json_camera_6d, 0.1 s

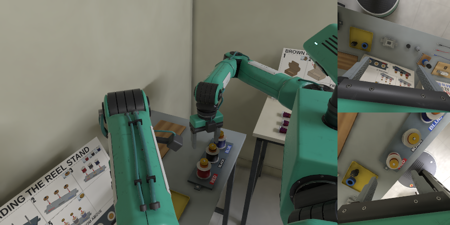R 136 111 1010, 3 84 54, 94 -21 26, 80. L -70 168 614, 4 83 55, -37 52 -77, 110. Base. Camera 1644, -3 -83 -55
{"right": {"position": [0.136, 0.111, 1.010], "rotation": [-0.335, -0.504, 0.796, 0.942, -0.208, 0.264], "gripper": 0.080}, "left": {"position": [-0.070, 0.168, 0.614], "rotation": [0.927, 0.178, -0.329, -0.372, 0.523, -0.767], "gripper": 0.110}, "base": [0.000, 0.000, 0.000]}

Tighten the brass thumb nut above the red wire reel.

{"right": {"position": [0.135, 0.080, 0.990], "rotation": [-0.334, -0.503, 0.797, 0.942, -0.209, 0.263], "gripper": 0.080}, "left": {"position": [-0.070, 0.168, 0.614], "rotation": [0.928, 0.178, -0.328, -0.372, 0.523, -0.767], "gripper": 0.110}, "base": [0.000, 0.000, 0.000]}
